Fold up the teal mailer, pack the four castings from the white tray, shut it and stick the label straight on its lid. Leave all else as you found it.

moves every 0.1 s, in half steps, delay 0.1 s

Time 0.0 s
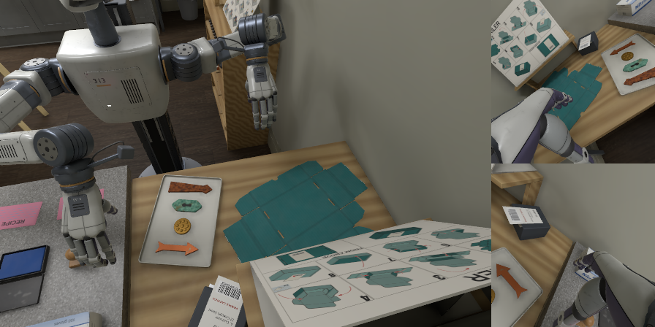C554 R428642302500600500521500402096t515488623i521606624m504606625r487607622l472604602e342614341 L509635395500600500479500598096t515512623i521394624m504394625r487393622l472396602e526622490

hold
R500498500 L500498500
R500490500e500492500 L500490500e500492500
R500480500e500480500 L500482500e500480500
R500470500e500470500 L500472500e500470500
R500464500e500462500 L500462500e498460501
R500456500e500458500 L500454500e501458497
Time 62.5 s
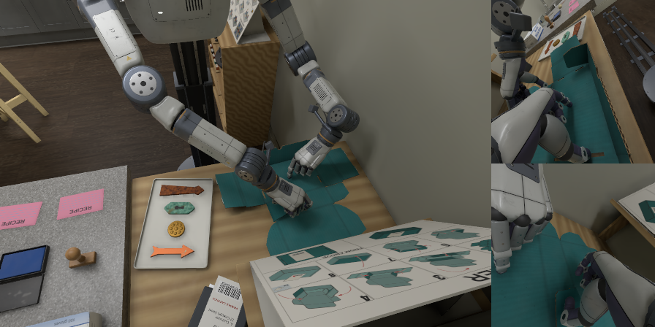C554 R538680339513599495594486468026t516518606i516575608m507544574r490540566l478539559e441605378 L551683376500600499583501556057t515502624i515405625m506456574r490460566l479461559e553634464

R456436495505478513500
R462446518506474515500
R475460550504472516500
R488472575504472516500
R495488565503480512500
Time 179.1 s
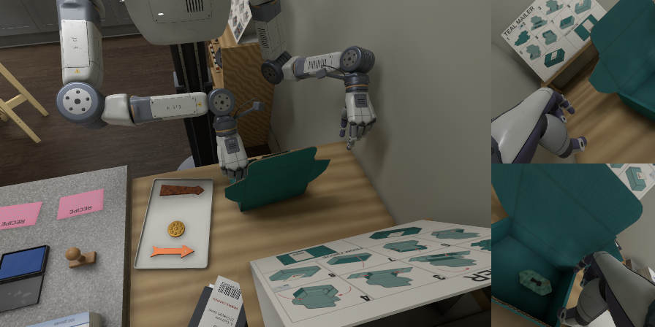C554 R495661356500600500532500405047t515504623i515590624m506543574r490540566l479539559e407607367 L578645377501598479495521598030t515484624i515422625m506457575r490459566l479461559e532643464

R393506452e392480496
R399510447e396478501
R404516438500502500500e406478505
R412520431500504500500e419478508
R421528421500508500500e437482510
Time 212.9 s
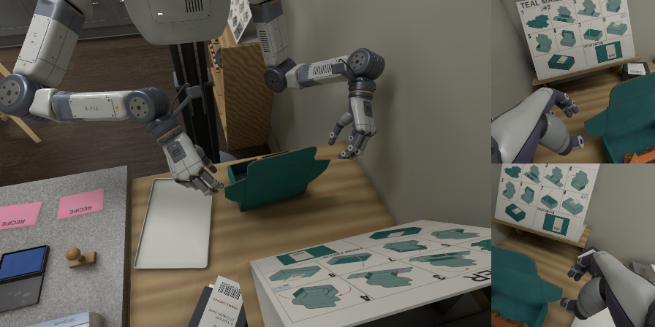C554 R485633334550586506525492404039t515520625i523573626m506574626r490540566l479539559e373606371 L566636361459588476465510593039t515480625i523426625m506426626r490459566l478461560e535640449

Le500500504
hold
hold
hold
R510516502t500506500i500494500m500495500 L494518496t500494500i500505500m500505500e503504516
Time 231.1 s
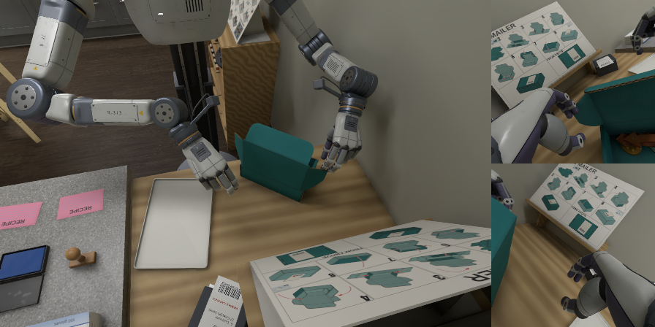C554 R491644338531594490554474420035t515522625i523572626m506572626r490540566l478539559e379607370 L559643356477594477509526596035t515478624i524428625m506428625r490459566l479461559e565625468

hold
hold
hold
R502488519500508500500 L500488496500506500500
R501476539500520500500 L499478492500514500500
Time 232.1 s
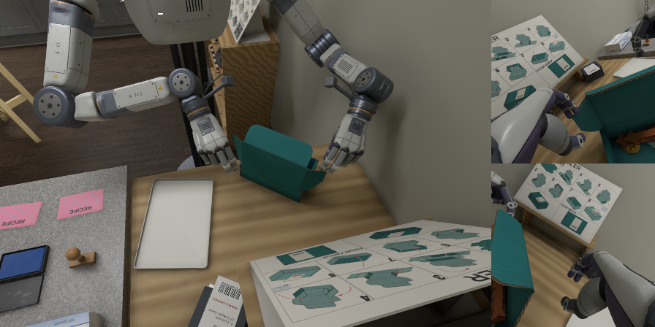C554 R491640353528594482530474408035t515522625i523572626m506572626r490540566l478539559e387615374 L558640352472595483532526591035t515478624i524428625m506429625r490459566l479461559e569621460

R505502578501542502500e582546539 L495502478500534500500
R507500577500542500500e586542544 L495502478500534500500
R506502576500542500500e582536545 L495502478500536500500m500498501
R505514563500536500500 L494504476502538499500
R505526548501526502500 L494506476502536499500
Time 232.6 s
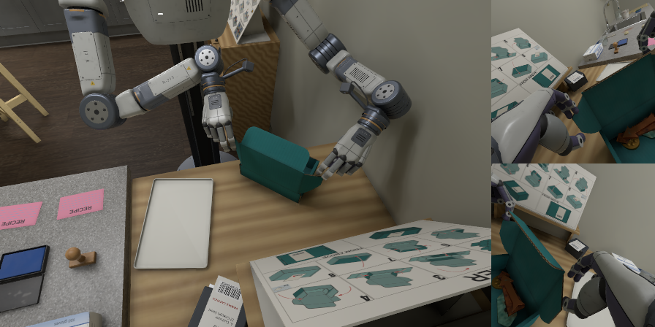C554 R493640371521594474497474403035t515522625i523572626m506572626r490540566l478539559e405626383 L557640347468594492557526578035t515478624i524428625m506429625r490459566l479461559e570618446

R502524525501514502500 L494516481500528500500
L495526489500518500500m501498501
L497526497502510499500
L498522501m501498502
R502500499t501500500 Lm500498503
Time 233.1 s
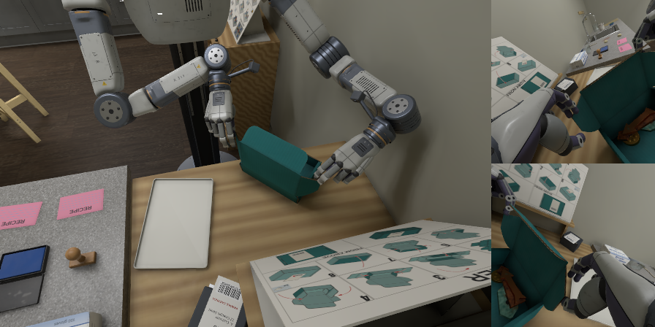C554 R493644376518594472489474404035t515522625i523572626m506572626r490540566l478539559e411629389 L556641344467594496570527566036t515478624i524428625m507427624r490459566l479461559e568615435

hold
Lm499500503
hold
Lm499502502
R503500497 Lm499503501
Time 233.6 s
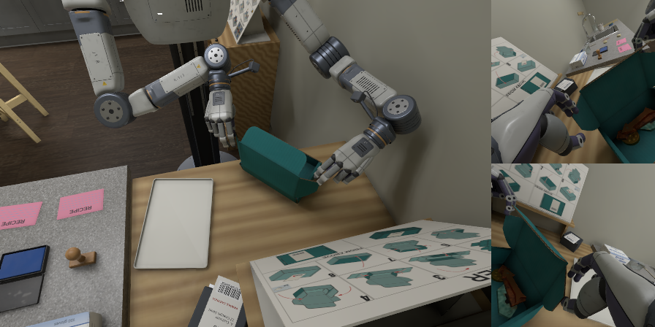C554 R493644376518594473489474404035t515522625i523572626m506572626r490540566l478539559e411629389 L556641344467594496570528565037t515478624i524428625m507424626r490459566l479461559e568615435

R505502496 Lm499504501
Lm500505501
Lm500505501
R501500497 Lm500505501
Lm499505501
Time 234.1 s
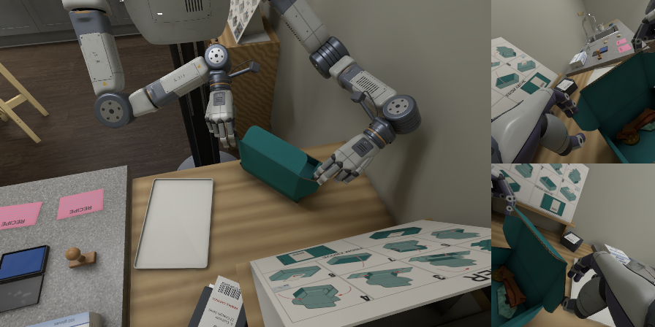C554 R493644376518594472489474404035t515522625i523572626m506572626r490540566l478539559e411629389 L556641344467594496570528565036t515478624i524428625m507427626r490459566l479461559e568615435

hold
hold
Lm500501501
R506494504500506500500e512526543 L496510495504504498500m500499501
R508480514500516500500e532558610 L485498485504514498500
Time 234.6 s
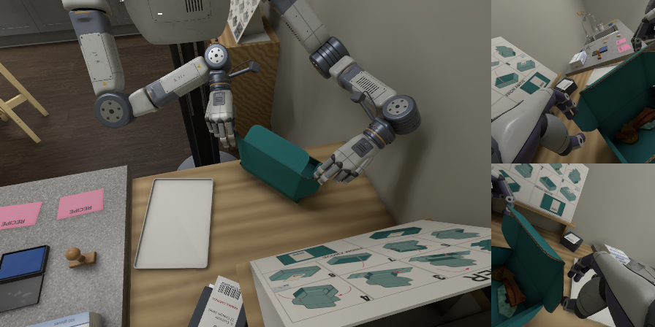C554 R493643376518594472489474404035t515522625i523572626m506572626r490540566l478539559e411629389 L556641344467594496571527565034t515478624i524428625m506431625r490459566l479461559e568615435

R506484524500524500500e543564638 L474496474504522498500m500498501
R504506524500526500500e538542614 L471514473504524498500m500498501
R503520518498522501500e524522572 L477524477504520498500m500497501
R501518508 L486524487
R501508502 Lm500499501
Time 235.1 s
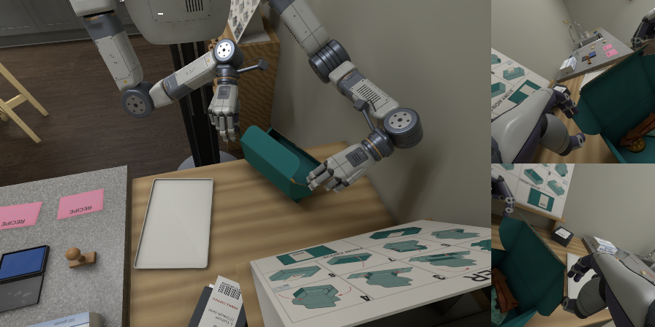C554 R494643380514594470474474407035t515522625i523572626m506572626r490540566l478539559e419639412 L551641339466594502580527554035t515478624i524428625m506428625r490459566l479461559e565612424

Rt499500500
L503512503501500497500m500503500
hold
Lm500505499
Rt501500500
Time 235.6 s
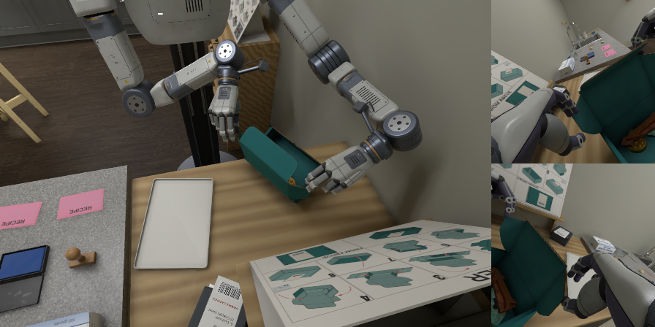C554 R494644380513594469472474408035t514522624i523572626m506572626r490540566l478539559e419640413 L550642338467594502581527552037t515478624i524428625m506425626r490459566l479461559e565611423

L503512503504498498500m500506500
L505512507504494498500
L510510513504488498500m500506500
L512510519504480498500
L514510522502474499500
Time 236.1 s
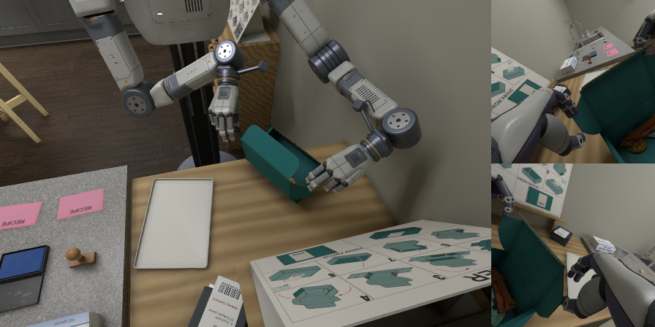C554 R494644380513594469472474408035t515522625i523572626m506572626r490540566l478539559e419640413 L551642339467594501578527556036t515478624i524428625m507428625r490459566l479461559e565612425

L515512526501470497500
R498500496 L518512527503468497500
R489496489 L521512528504470498500
R485494485 L517512525504474498500m500501501
R490496487 L511512515502484499500
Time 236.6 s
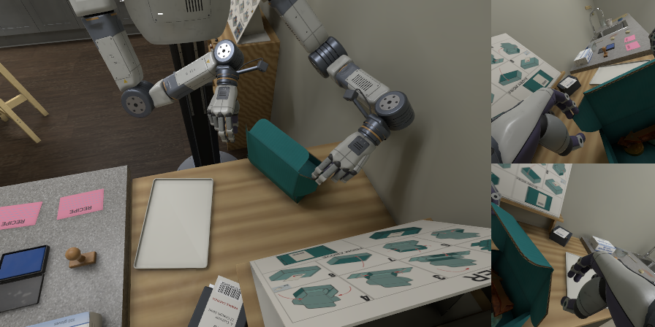C554 R493643380513594469472474408035t515522625i523572626m506572626r490540566l478539559e419640413 L554641344467594494565527571034t515478624i524428625m507430625r490459566l479461559e568617439

Li499499501m500501501
hold
R501500497 L500512500504498498500m499500501
hold
L501512502i500498500
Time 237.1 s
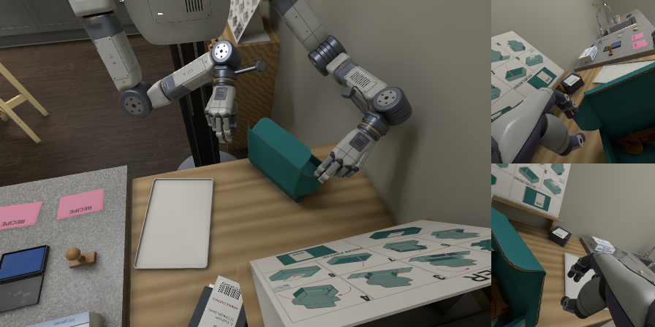C554 R492643378513594469472474408035t515522625i523572626m506572626r490540566l478539559e418640412 L555641346467594492560527575034t515478624i523429625m506429625r490459566l479461559e569618443

Lm500500501
R498500496 L503512503504496498500i500498500
R491498489 L509514511504488498500
R482494479500498500500 L513514521504478498500
R476490473500492500500e472504496 L515516526502472499500
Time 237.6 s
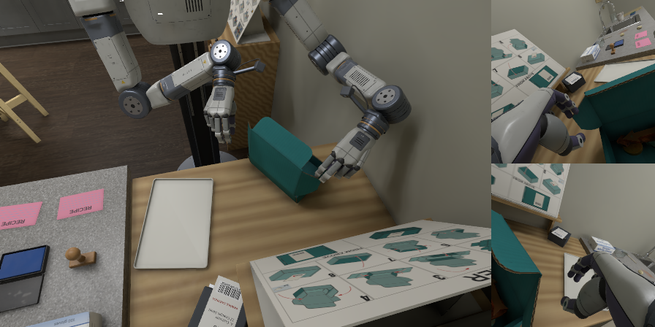C554 R490642377513594469472474408035t515522625i523572626m506572626r490540566l478539559e417640412 L556641347468594491556527578035t515478624i523428625m506428625r490459566l479461559e569618444

R473488468498486501500e461506501 L515516526502470499500m500501501
R468486459496476502500e443504489 L517518525504470498500
R466486451496468502500 L515518524504470500500
R464484446496464502500 L513518521503470501500i501497501
R461484445494462502500 L511508517500470500500i501500500
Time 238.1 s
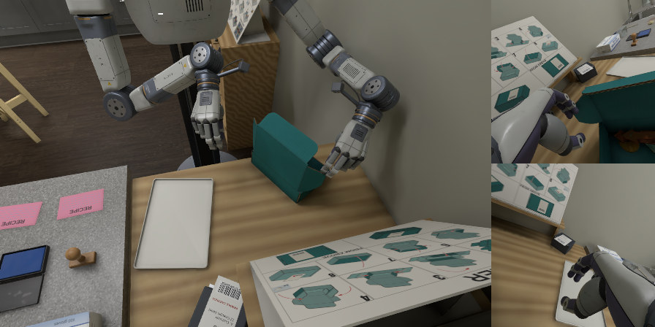C554 R484639370517594470486472405035t515522625i523572626m506572626r490540566l478539559e406641409 L560644352471594485539526589035t515478624i523427625m506428626r490459566l479461559e570621457

R461482449494462501500 L507504517499470498500i500501500m500499499
R461484454494462501500 L504502516499472498500
R463482453496462500500e401462457 L504502509500478500500
R462484451496462502500e401454457 L504502505500486500500
R463484448496462502500e403448461 L503496501500488500500
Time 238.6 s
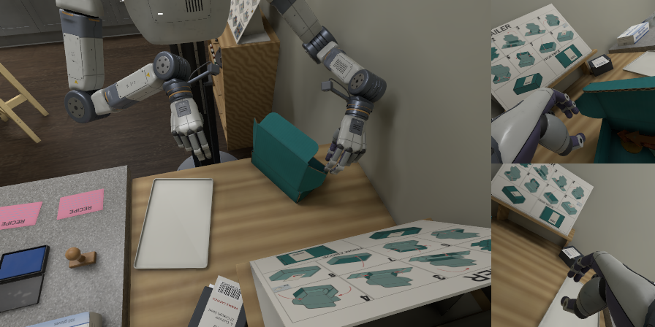C554 R475635357525593473520468407035t515522625i523572626m506572626r490540566l478539559e384635399 L562645356475594478516526595036t515478624i523428626m506428625r490459566l479461559e568622467

R465486454496466500500e411448470 L500484500500484500500
R478488473496478500500 L498474501500480500500
R490494491 L499466498500476500500
L501462497500476500500
L502464495500476500500
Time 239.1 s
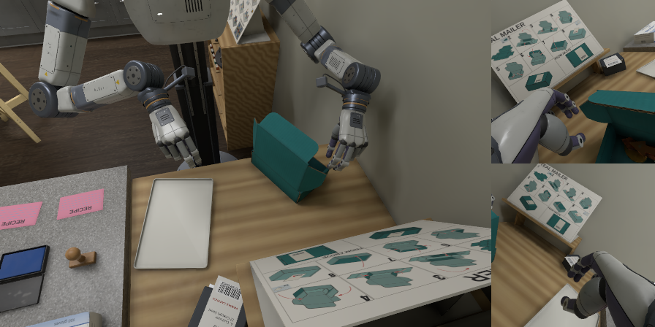C554 R469632350529593476538466414035t515522625i523572626m506572626r490540566l478539559e368625393 L562640355479594475501526597036t515478624i523428626m506428625r490459566l479461559e567623469

L503476497500484500500
L499490498
hold
hold
hold
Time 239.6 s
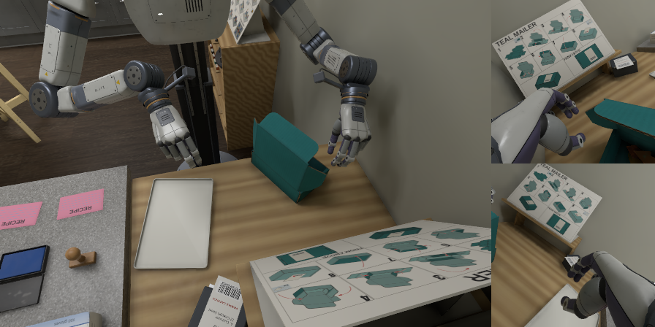C554 R469632349529593476538466414035t515522625i523572626m506572626r490540566l478539559e368625393 L562636355481594473492526596036t515478624i523428626m506428625r490459566l479461559e566624469

hold
hold
R498500501
R499500503
hold
hold
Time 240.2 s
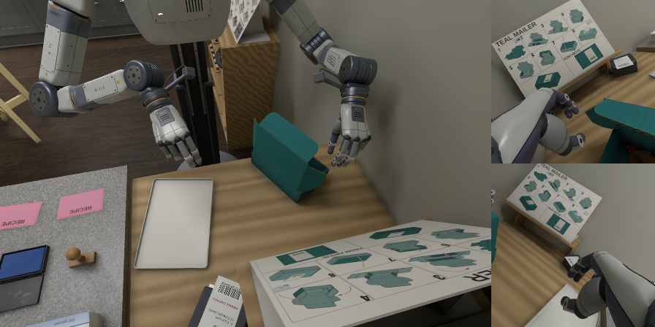C554 R469632350529593476538466414035t515522625i523572626m506572626r490540566l478539559e367625393 L562636355481594473492526596036t515478624i523428626m506428625r490459566l479461559e566624469

hold
hold
Le478518490
Le456538478
Le441548469
Le439544465
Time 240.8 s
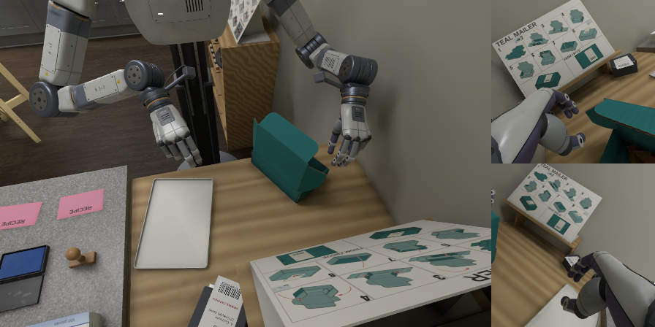C554 R469632350529593476538466414035t515522625i523572626m506572626r490540566l478539559e368625393 L562636355481594473492526596036t515478624i523428626m506428625r490459566l479461559e562627467

Le439540463
Le450528469
hold
hold
hold
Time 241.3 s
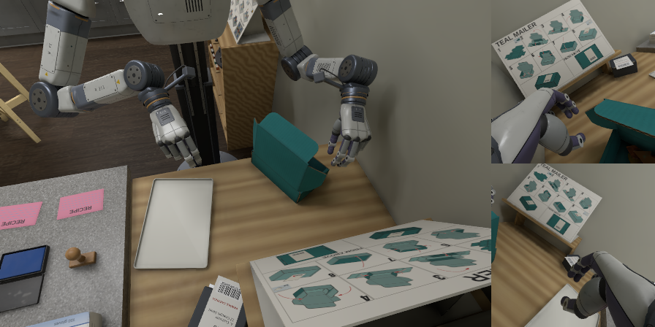C554 R469632350529592476538466414035t515522625i523572626m506572626r490540566l478539559e368625393 L562636355481594473492526596036t515478624i523428626m506428625r490459566l479461559e550635460

L505518522511510495500t500502500i500498500m500498500
L507534543522520491500
L510546559528526490500
L508544560528526490500
L507544558528526488500
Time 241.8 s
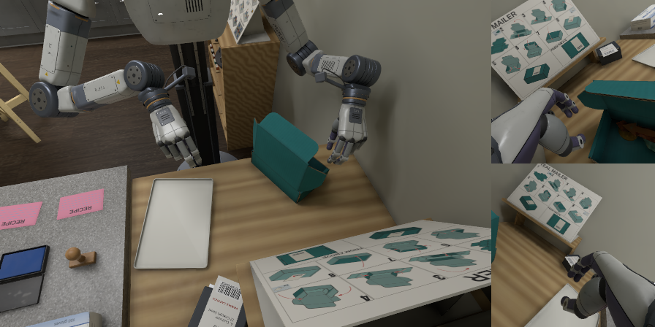C554 R469632350529593476538466414035t515522625i523572626m506572626r490540566l478539559e367625393 L564642363484598488506513599039t515480624i523426626m506426625r490459566l479461559e555632464

L503544553526526489500
L494546548521528489500
L486550545516532487500e509492522
L476550541512536486500e503496523
L469550535509536485500
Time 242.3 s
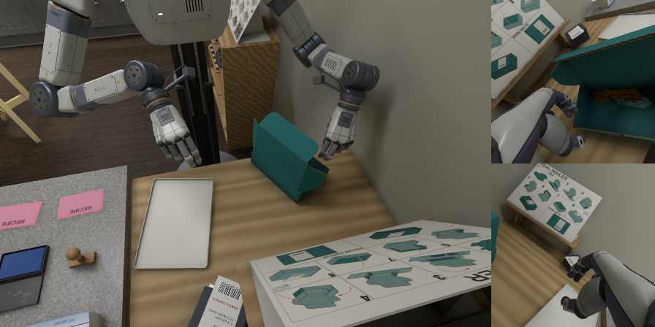C554 R469632350529593476538466414035t515522625i523572626m506572626r490540566l478539559e367625393 L564652375493599507527495596039t515480624i523426626m506426625r490459566l479461559e561628470

L468550531507536486500
L470552528505534487500
L477556523503532492500
L484554513502528495500
L492538508
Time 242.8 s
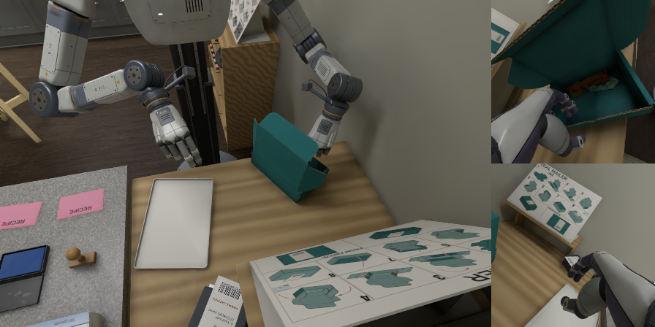C554 R469632350529593476538466414035t515522625i523572626m506572626r490540566l478539559e368625393 L557666383508599513554485583039t515480624i523426626m506426625r490459566l479461559e561628475

L496516502500508500500
hold
hold
hold
L499504498t500495500i500506500m500505500
L497510497498500501500
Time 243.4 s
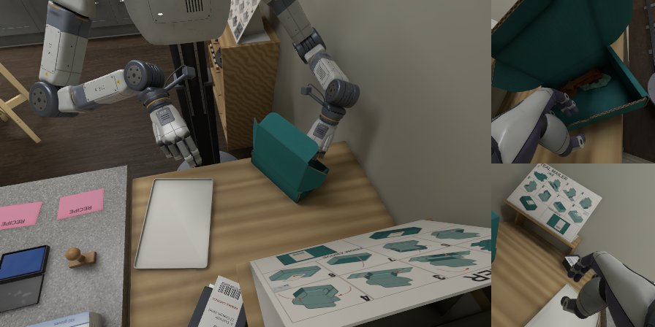C554 R469632350529593476538466414035t515522625i523572626m506572626r490540566l478539559e368625393 L556670384509599512559485579039t515480624i523426626m506426625r490459566l479461559e561628475

L497518499i500506500m500505500
L498520501t500496500i500506500m500505500
L500518500t500497500i500506500m500505500
L500514500t500497500i500506500m500505500
L500510500t500497500i500506500m500505500
